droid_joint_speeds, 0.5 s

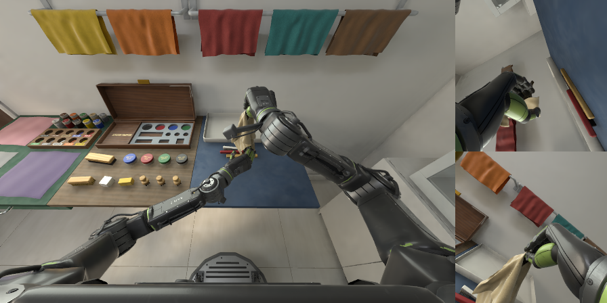R joints 56 29 -54 127 -1 -83 58, 537 -67 1124, 69 9 -72, 71 9 70, 0, tips 15 38 124, 22 50 126, 4 49 125, -12 56 121, -27 49 109. L joints 28 20 -64 102 -37 -29 -8, 523 -55 915, 99 -1 -17, -1 99 -13, 36, tips 15 -22 124, 21 -72 125, 4 -73 125, -13 -73 122, -28 -75 109. Torso joints 438. Base. Head 0 49. Camera 101 0 1405, 66 0 -75, 0 -100 0

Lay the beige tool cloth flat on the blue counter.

[0.00, 0.00, 0.00, 0.00, 0.00, 0.00, 0.00, 1.00, 0.000, 0.000, 0.000, 0.000, 0.000, 0.000, 0.000, 0.000, 0.000, 0.000, 0.000, 0.000, 0.000, 0.000, 0.000, 0.03, 0.01, -0.01, 0.00, 0.04, 0.00, -0.01, 0.74, 0.000, -0.013, -0.002, 0.000, 0.005, -0.001, 0.000, 0.004, -0.001, 0.000, 0.010, 0.000, 0.000, 0.013, 0.000, 0.000, 0.000, 0.000, 0.000, 0.00, 0.00]
